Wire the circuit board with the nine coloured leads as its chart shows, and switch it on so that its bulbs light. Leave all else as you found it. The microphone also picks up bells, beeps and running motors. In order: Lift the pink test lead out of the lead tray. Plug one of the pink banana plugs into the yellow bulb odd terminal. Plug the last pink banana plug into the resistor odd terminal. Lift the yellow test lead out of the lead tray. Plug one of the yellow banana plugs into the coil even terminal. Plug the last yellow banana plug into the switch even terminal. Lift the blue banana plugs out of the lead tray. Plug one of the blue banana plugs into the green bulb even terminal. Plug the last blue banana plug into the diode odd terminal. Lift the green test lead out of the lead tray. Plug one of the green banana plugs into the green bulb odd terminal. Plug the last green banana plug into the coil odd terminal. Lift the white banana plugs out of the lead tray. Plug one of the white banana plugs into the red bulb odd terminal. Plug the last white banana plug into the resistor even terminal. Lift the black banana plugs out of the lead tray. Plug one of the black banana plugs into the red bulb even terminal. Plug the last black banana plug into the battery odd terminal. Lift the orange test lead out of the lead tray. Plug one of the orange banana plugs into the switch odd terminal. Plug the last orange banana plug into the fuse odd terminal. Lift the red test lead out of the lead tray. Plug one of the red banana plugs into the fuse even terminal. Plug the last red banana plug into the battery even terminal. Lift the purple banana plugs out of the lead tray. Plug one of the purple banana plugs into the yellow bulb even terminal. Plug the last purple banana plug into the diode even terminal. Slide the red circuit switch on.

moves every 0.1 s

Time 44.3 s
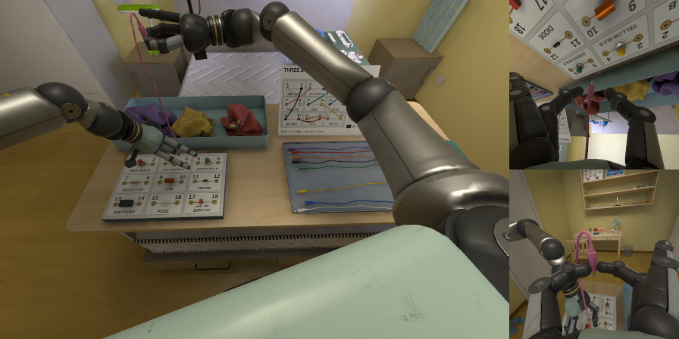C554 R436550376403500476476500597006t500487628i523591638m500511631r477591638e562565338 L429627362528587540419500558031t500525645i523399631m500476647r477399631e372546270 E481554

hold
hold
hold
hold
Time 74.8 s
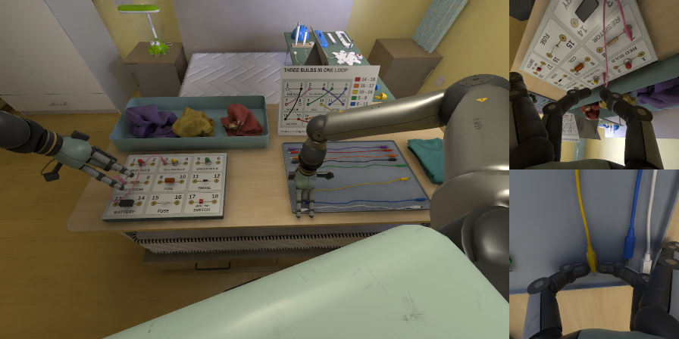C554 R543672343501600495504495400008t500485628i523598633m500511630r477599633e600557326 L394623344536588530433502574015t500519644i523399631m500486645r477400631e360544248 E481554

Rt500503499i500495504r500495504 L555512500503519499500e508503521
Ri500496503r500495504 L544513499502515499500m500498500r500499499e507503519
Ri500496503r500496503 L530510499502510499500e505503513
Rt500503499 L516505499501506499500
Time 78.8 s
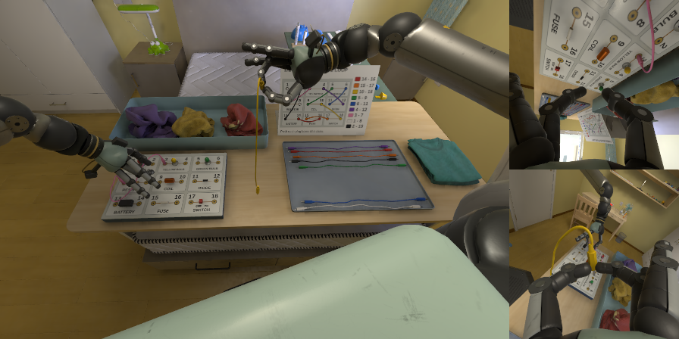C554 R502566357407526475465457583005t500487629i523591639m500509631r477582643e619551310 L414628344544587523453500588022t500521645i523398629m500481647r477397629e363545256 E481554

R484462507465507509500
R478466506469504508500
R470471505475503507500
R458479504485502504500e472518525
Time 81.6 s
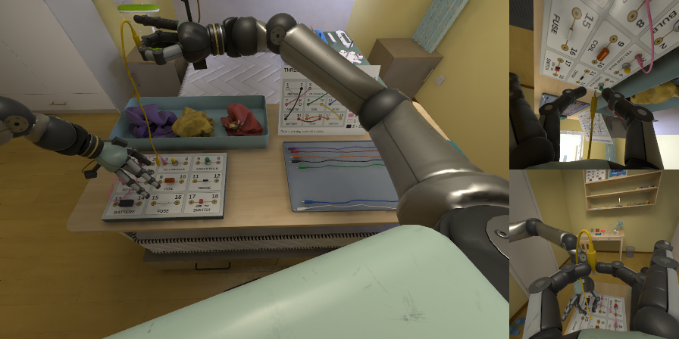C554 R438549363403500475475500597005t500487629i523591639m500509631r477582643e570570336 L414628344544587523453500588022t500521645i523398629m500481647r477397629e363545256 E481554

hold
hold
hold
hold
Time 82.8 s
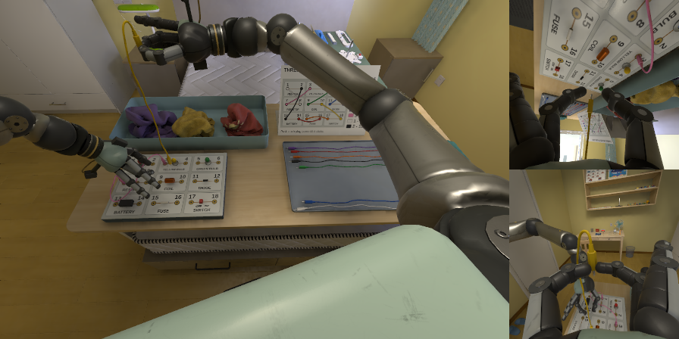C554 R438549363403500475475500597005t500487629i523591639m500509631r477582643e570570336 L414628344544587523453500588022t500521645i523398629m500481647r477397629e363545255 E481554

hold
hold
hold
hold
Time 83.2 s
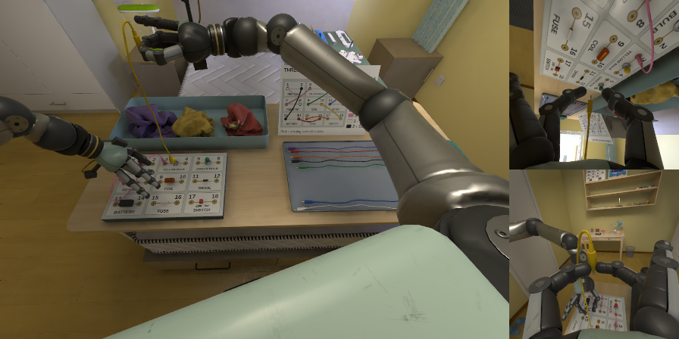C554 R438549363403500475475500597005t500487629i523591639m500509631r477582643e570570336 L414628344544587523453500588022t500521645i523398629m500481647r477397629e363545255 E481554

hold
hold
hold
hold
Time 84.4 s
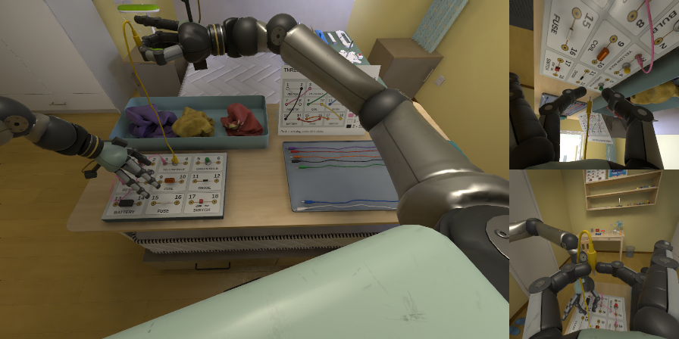C554 R438549363403500475475500597005t500487629i523591639m500509631r477582643e570570336 L414628344544587523453500588022t500521645i523398629m500481647r477397629e363545255 E481554

hold
hold
hold
hold
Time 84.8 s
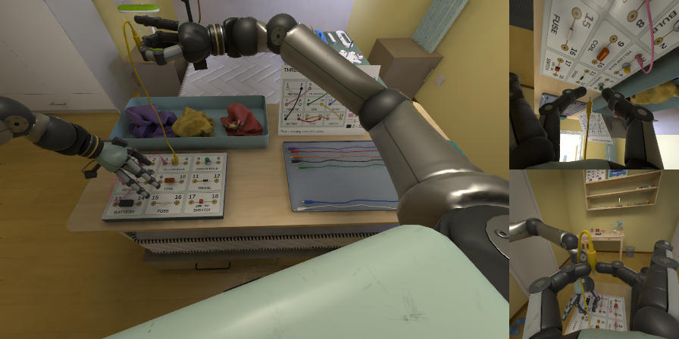C554 R438549363403500475475500597005t500487629i523591639m500509631r477582643e570570336 L414628344544587523453500588022t500521645i523398629m500481647r477397629e363545255 E481554

hold
hold
hold
hold
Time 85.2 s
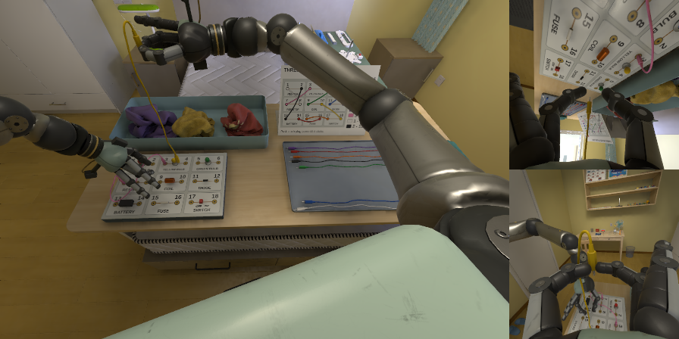C554 R438549363403500475475500597005t500487629i523591639m500509631r477582643e570570336 L414628344544587523453500588022t500521645i523398629m500481647r477397629e363545255 E481554

hold
hold
hold
hold
L504498499500495500500t500503500m500497500
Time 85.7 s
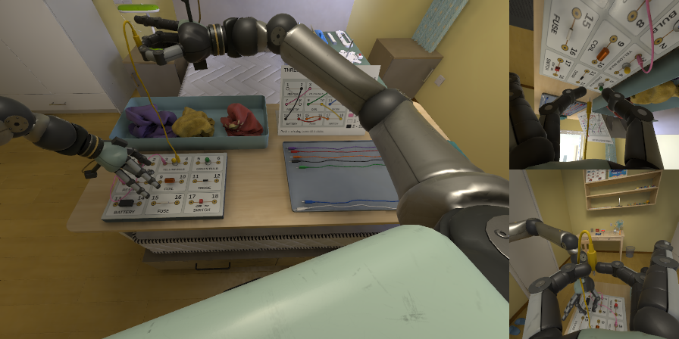C554 R438549363403500475475500597005t500487629i523591639m500509631r477582643e570570336 L414628344544587524452500588022t500521645i523398629m500481647r477397629e363545255 E481554

L509498499499490501500t500505500m500495500
L516497499498482502500m500496500
L522497499497475503500
L525496499498470503500
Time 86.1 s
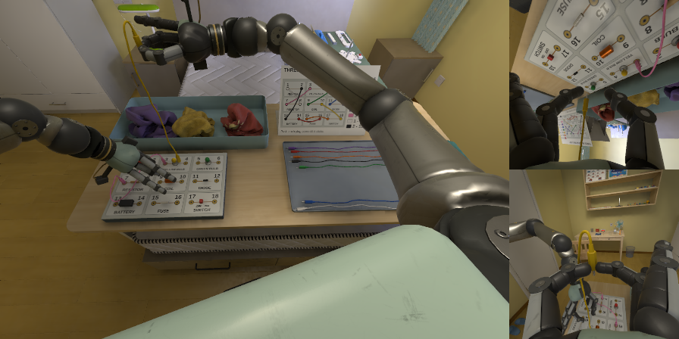C554 R438549363403500475475500597005t500487629i523591639m500509631r477582643e570570336 L420628344535588531432501573031t500525645i523397629m500477647r477397629e363546255 E481554

L526496499499468502500e508498515
L527496500500467501500e511497520
L526497501501467500500e516498527
L522498505503468500500e520499531
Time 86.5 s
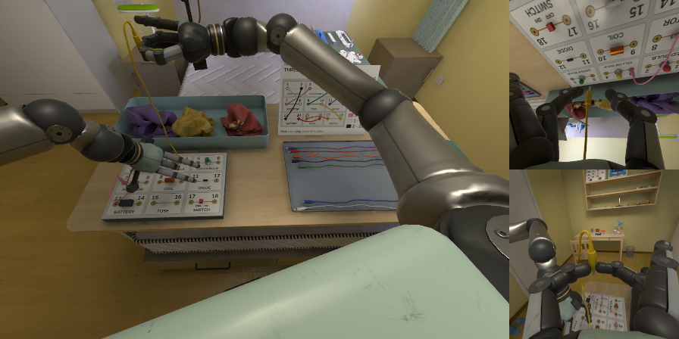C554 R438549363403500475475500597005t500487629i523591639m500509631r477582643e570570336 L431627345512589544404499527032t500526645i523397629m500476647r477397629e367546263 E481554

L518498509504471499500e522498531
L512500508503479499500
L506499507502486499500
Rm500494496 L502499503502493499500
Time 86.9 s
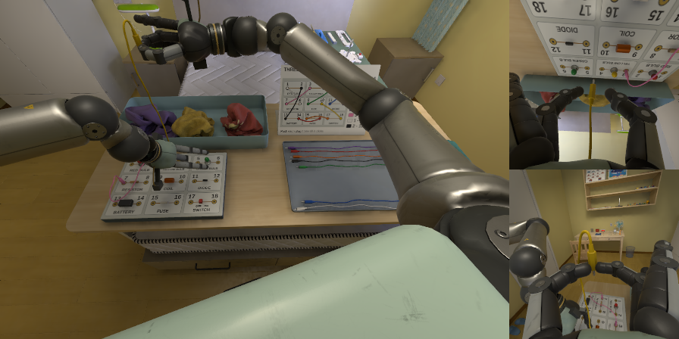C554 R438549363403500475475500597005t500487629i523591639m500509631r477582643e570570336 L435626349500587550400500499032t500526645i523397629m500476647r477397629e375544273 E481554

L501499500501498500500
L500499498
hold
hold
hold
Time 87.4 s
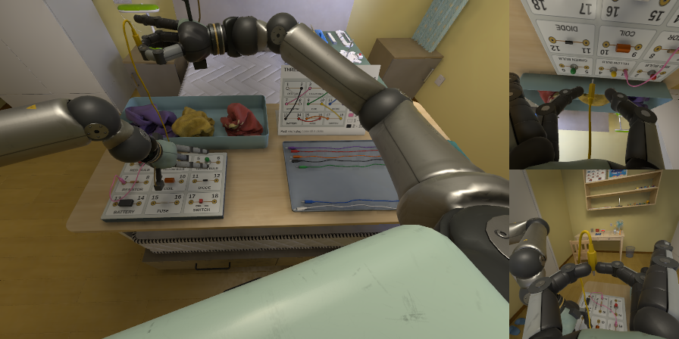C554 R438549363403500475475500597005t500487629i523591639m500509630r477582643e570570336 L435626349499587550400500499032t500526645i523397629m500476647r477397629e375545274 E481554

L502501506t500497500m500503500
L504501511499500501500t500495500m500505500
L504500510
L502499506t500495500m500505500
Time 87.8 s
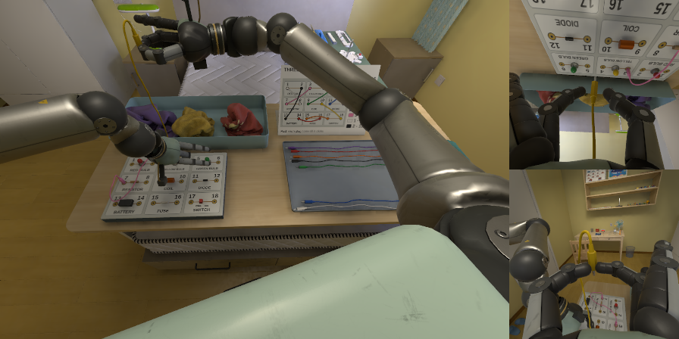C554 R438549363403500475475500597005t500487629i523591639m500509630r477582643e570570336 L436627352499587549400499499024t500522645i523397629m500480647r477397629e378545277 E482554

L500499502t500495500m500505500
Lt500495500m500505500
Lt500495500m500505500
Lt500495500m500505500
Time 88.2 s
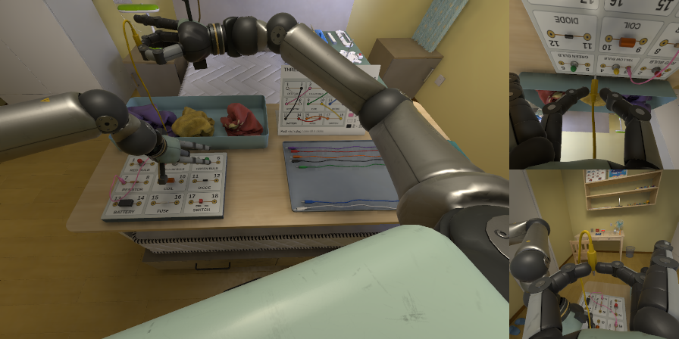C554 R438549363403500475475500597005t500487629i523591639m500509630r477582643e570570336 L436626353499587549400499499015t500518645i523397629m500485647r477397629e378545277 E481554

Lt500495500m500505500
Lt500495500m500505500
Lt500499499m500502499
Lt500492496i500503503m500515493r500503503
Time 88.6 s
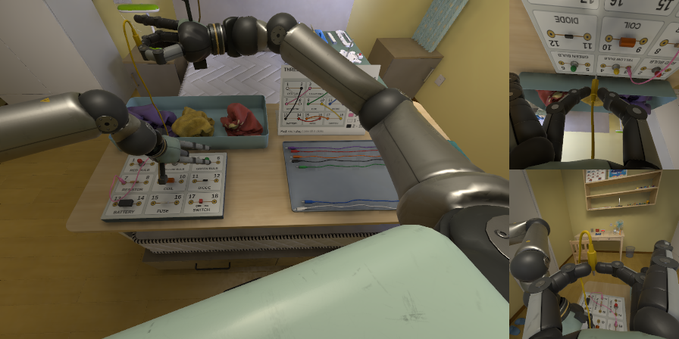C554 R438549363403500475475500597005t500487629i523591639m500509630r477582643e570570336 L436626353499587549400499499008t500514645i523397629m500488647r477397629e378545277 E481554

Lt500483491i500506505m500527484r500506505
Lt500477488m500534479r500506505
R501500499 L500500499i500506505m500532480r500506505
R505505499 L498501498500504500500i500506505r500506505
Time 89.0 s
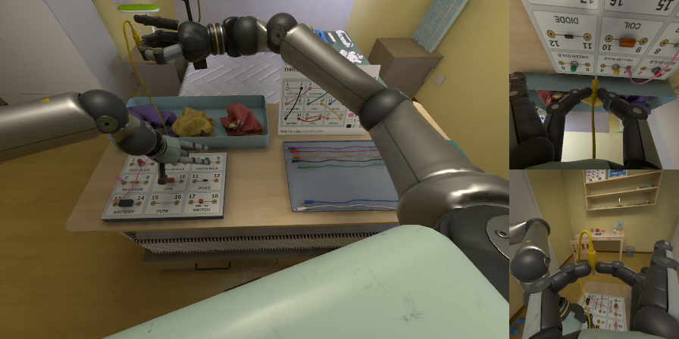C554 R438549363403500475475500597005t500487629i523591639m500509630r477582643e570570336 L436627353499587549400499499004t500512644i523403634m500490646r477403634e378545277 E481554

R510513500 L494504497499510499500t500479489i500507505m500532480r500506505
R518524501 L489507494498518498500i500507505r500506504
R524533501 L486511493498525497500
R529540502 L484515493499528496500i500505503r500503502
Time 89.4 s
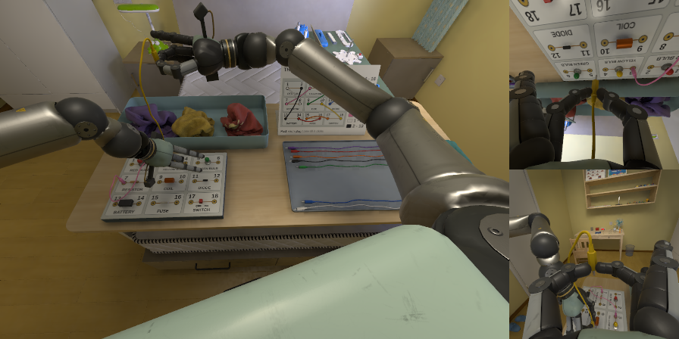C554 R445559364403500476476500597005t500487629i523591639m500509630r477582643e577575333 L433630351513588546403502523004t500512644i523411640m500490646r477410639e371548269 E481554

R531542503e524511488 L485519494500528496500r500504503e485511478
R533544504 L489524495501520497500e493510488
R535547504 L494529497501511498500i500503502r500502501
R534547503 L498529498500505499500i500503502r500499499
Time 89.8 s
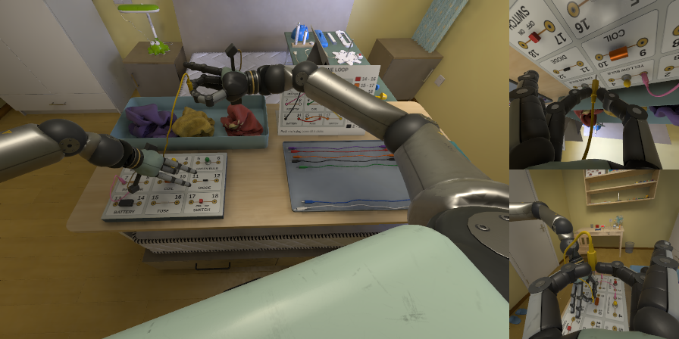C554 R457576366403500476476500597005t500487629i523591639m500509630r477582643e588581327 L428639350529587539414506550004t500512644i523414642m500490646r477413642e367553262 E482554

R532542503 L500524499
R530541503500500499500 L500517498i500500499
R526536502 L500509498
R520528501 L500503499i500500499r500495497
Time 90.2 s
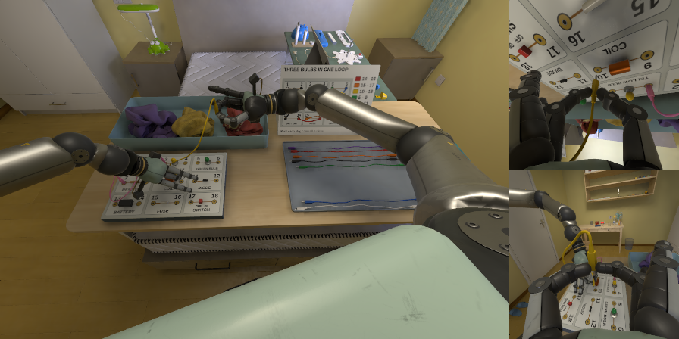C554 R471595367403500476476500597005t500487629i523591639m500509630r477582643e594584322 L428648349531587539415507552004t500512644i523417643m500490646r477416643e367557263 E481554

R513518500 Li500504502
R506508500 Li500506503
R502502499
hold
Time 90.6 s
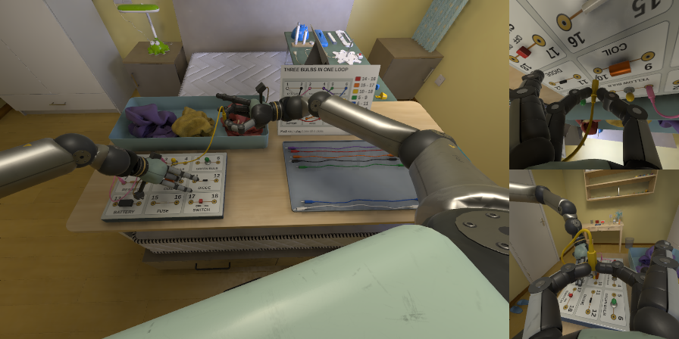C554 R476602368403500476476500597005t500487629i523591639m500509630r477582643e596585321 L428649350530587539415507552004t500512644i523422645m500490646r477412640e367557263 E481554

hold
hold
hold
R499498499
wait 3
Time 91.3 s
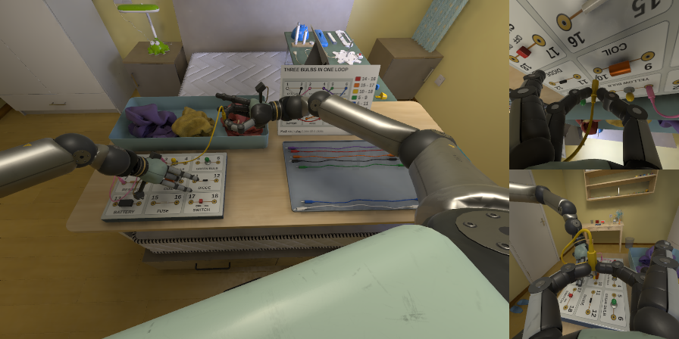C554 R475601368403500476476500597005t500487629i523591639m500509630r477582643e595585321 L428649350530587539415507552004t500512644i523422645m500490646r477411640e367557263 E481554

L499504500
L499508501
L500508501
L502506502
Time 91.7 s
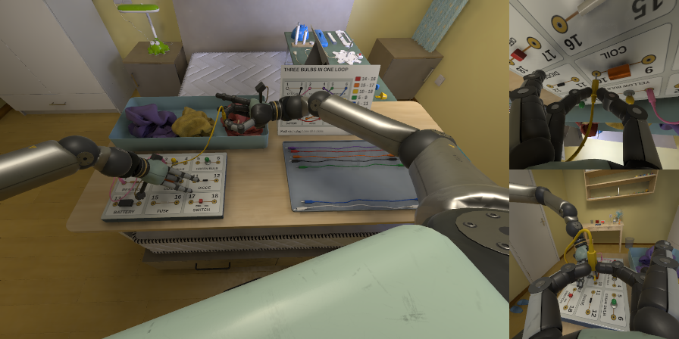C554 R475601368403500476476500597005t500487629i523591639m500509630r477582643e595585321 L428651350531587539415507552004t500512644i523422645m500490646r477411640e368559264 E481554

L502505502
L502504502
L501505500
L500505498
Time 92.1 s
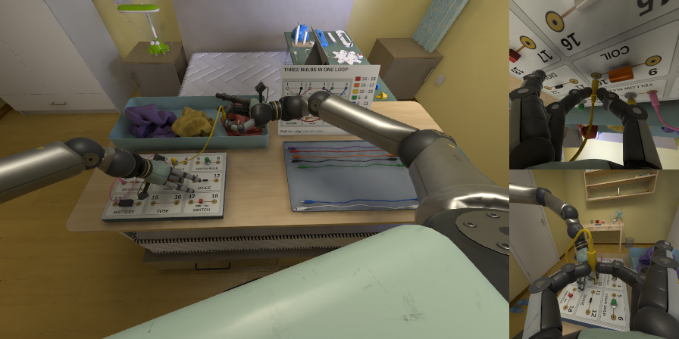C554 R475601368403500476476500597005t500487629i523591639m500509630r477582643e595585321 L429654351531587539415507552004t500512644i523422645m500490646r477411640e369560265 E481554

L499504498
hold
hold
hold
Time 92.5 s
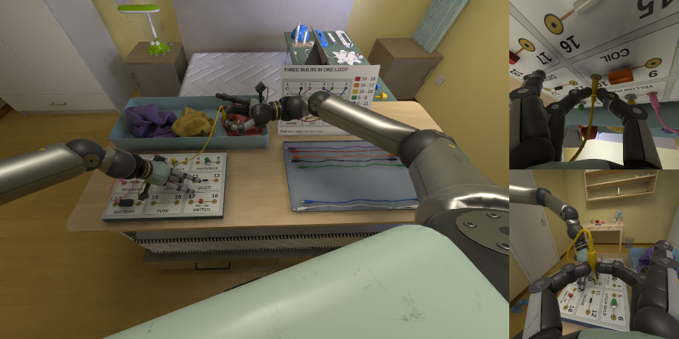C554 R475601368403500476476500597005t500487629i523591639m500509630r477582643e595585321 L428655351531587539415507552004t500512644i523422645m500490646r477411640e369561265 E481554

hold
hold
L500503498
L499506498
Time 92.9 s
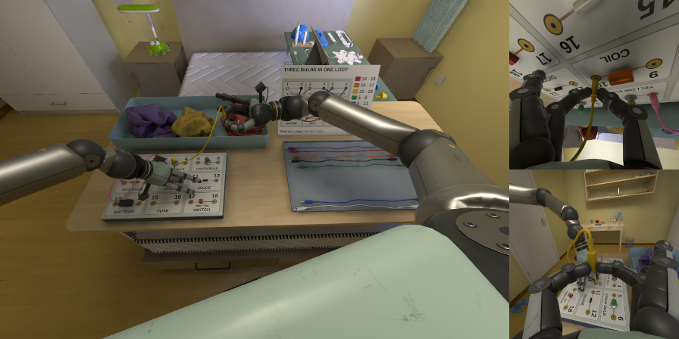C554 R475601368403500476476500597005t500487629i523591639m500509630r477582643e595585321 L429655351531587539415507552004t500512644i523422645m500490646r477411640e369561265 E481554

L499508498
L499511497
L499513496
R499500500 L498514496499500500500
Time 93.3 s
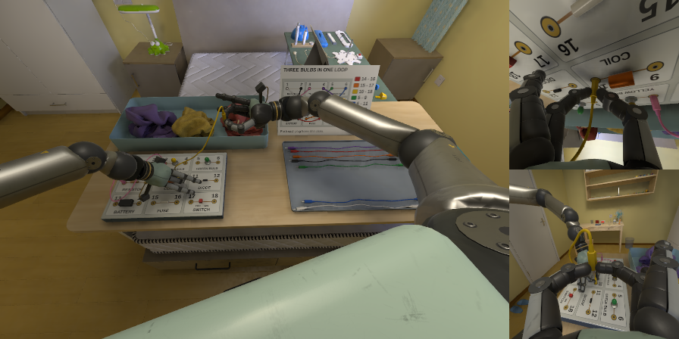C554 R475601368403500476476500597005t500487629i523591639m500509630r477582643e595585322 L428656352531587540415506552004t500511643i523422645m500490646r477411640e369562265 E481554

L499511497
hold
hold
L499509497t500490496m500518492
L499507497t500501500m500501500
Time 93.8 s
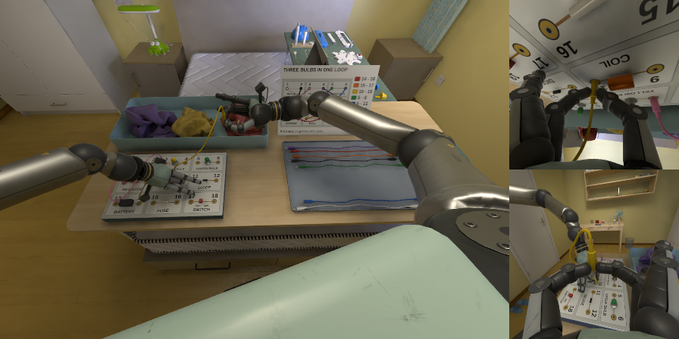C554 R475601368403500476476500597005t500487629i523591639m500509630r477582643e595585322 L428657352531586540415507552004t500511643i523422645m500489646r477411640e369563265 E481554

L500503498m500500501
L500499498t500501500m500501500
L500490498t500501500m500500499
R500498496 L499483496t500501500m500500499
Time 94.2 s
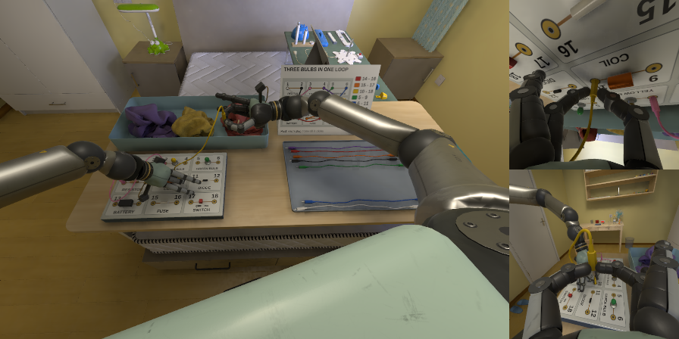C554 R475601368403500476476500597005t500487629i523591639m500509630r477582643e595585321 L428655351531587539415507552009t500514644i523422645m500487646r477411640e369562264 E482554

R496499491 L496473491t500505500i500498499m500496499r500499499e494484493
R490500485 L492466485t500507501i500487493m500494500r500493495
R482500475 L487461478t500506501i500486492r500491493
R476501467 L484459471t500504501i500484490r500492494
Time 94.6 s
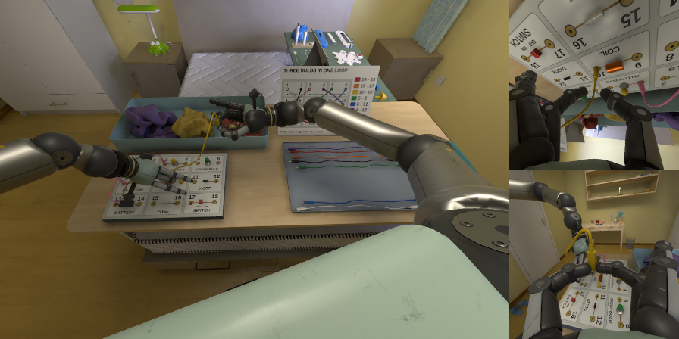C554 R470602360403500476476500597005t500487629i523591639m500509630r477582643e595587320 L424641344531587539415507552019t500519644i523411639m500482646r477407637e364555257 E481554

R472501461e498511496 L483458468500502500500i500487491m500498501
R470500457e496511497 L485459468500505500500i500490492r500496497
R469500457e492513497 L495460473500511501500i500494495r500496497
R469501458e488515498 L506458479500519502500t500501500i500496497r500496497
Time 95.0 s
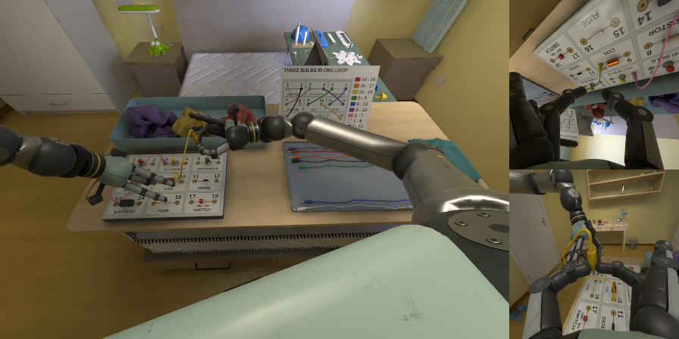C554 R456603343403500476476500597005t500487629i523591639m500509630r477582643e594592319 L420623332534587536421505562022t500520645i523399631m500480647r477404635e358547243 E481554

R472502461e487514498 L518457485500529503500r500496496e504476505
R476501465e487513499 L526456489501535502500r500496496e508474516
R481501472e489510499 L529455491502536501500
R488500481 L527458490502534500500r500497498
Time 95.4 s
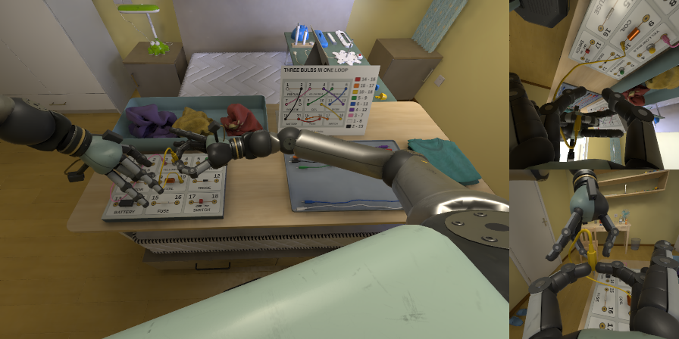C554 R447603330403500476476501597005t500487629i523591639m500509630r477582643e589598318 L428607327544587521454502589023t500521645i523397629m500480647r477403634e360537246 E481554

R495499490 L520469493502525500500
R499500496 L512481496502515499500r500496497
L506491497501507499500r500496496
R500499499
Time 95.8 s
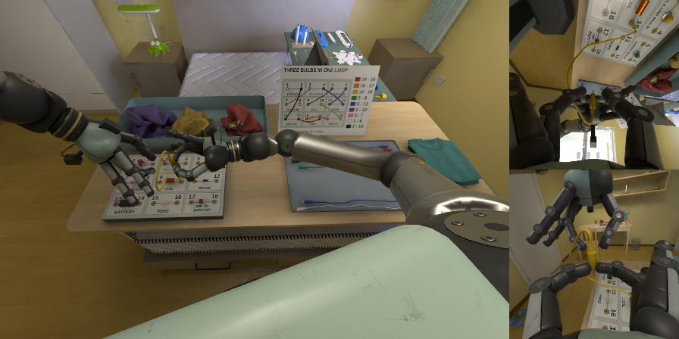C554 R445603328403500476476500597005t500487629i523591639m500509630r477582643e588598317 L434598324549587511479500598023t500521645i523397629m500480647r477400632e362532250 E481554

Lr500497497
Lr500498498
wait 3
R502500499 L502500499r500497498
hold
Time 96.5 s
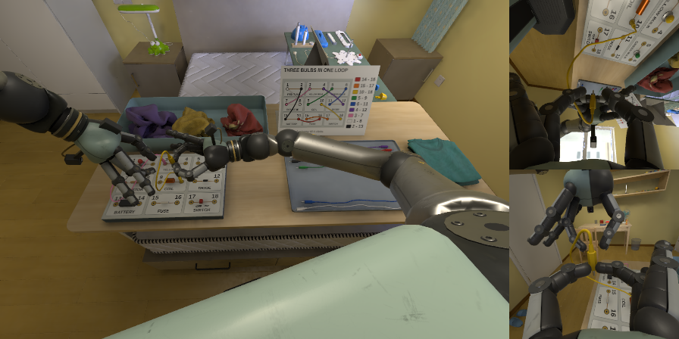C554 R445603328403500476476500597005t500487629i523591639m500509630r477582643e588598317 L434598324549587511479500598023t500521645i523397629m500480647r477402633e362533250 E481554

L501499499r500496496
Lr500497497
hold
L502499498500497500500t500503501m500498500
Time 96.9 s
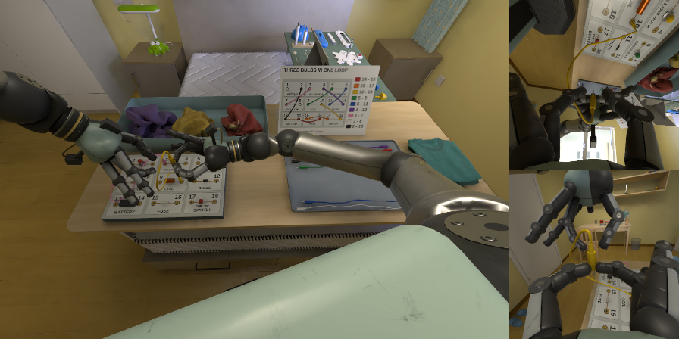C554 R446603328403500476476500597005t500487629i523591639m500509630r477582643e588598317 L434598324549587511479500598023t500521645i523397629m500480647r477398630e362533250 E481554

L505497497499492501500
L508495495499484501500t500502500
L512493494500476501500t500501500
L515494495500473500500
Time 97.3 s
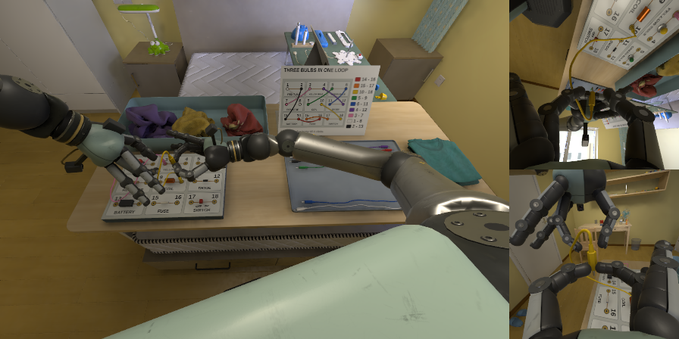C554 R446603328403500476476500597005t500487629i523591639m500509630r477582643e588598317 L437597323544587521457500590027t500523645i523397629m500479647r477398629e361533247 E481554

L518495498500475499500
L517497502500480499500
L513498504500487499500e505496510
L508499504501493499500e504496506
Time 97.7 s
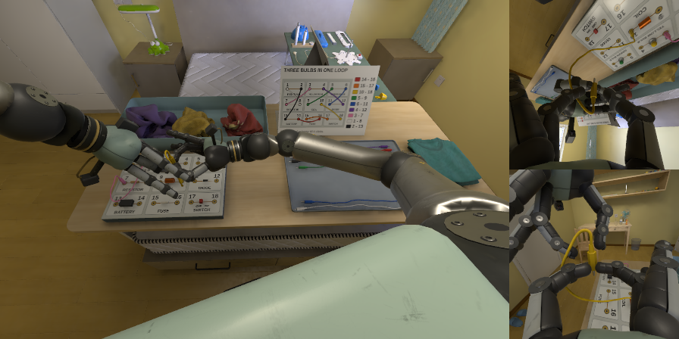C554 R445603328403500476476500597005t500487629i523591639m500509631r477582643e588598317 L443595324537587533432501574027t500523645i523397629m500478647r477398629e362532250 E481554

R500499499
hold
hold
hold
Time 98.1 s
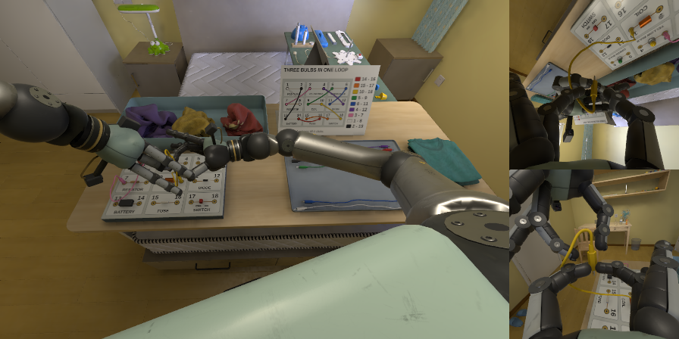C554 R445603328403500476476500597005t500487629i523591639m500509631r477582643e588598318 L444595325537586535431500572027t500523645i523397629m500478647r477398629e363531250 E481554

L504501501t500496500m500504500
L507503504499500501500t500495500m500506500
L507502504t500495500
L504500503t500495500m500506500
